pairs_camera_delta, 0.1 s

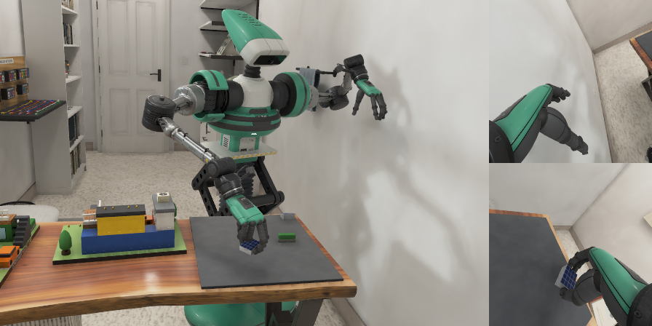R 16 219 1123, -5 97 25, 74 20 -64, 37, tips 15 20 124, 23 72 125, 6 73 125, -10 41 57, -21 41 52. L 474 -189 1646, -5 97 25, -56 -23 80, 96, tips 15 12 123, 21 -106 124, 4 -106 125, -13 -107 122, -28 -104 102. Base. Camera 1336, 5 -97 -25

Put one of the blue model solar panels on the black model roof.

R: position x=-31 y=-14 z=+2 rotation rx=+0.2 ry=+9.7 rz=+2.5 grip=-15 thumb thumb_x=+1 thumb_y=+15 thumb_z=-3 index index_x=+0 index_y=-7 index_z=-1 middle middle_x=+1 middle_y=-6 middle_z=-2 ring ring_x=-1 ring_y=+0 ring_z=+0 little little_x=+0 little_y=+0 little_z=-1 | L: position x=+0 y=+0 z=+0 | base forward=+0 left=+0 turn_left=+0.0
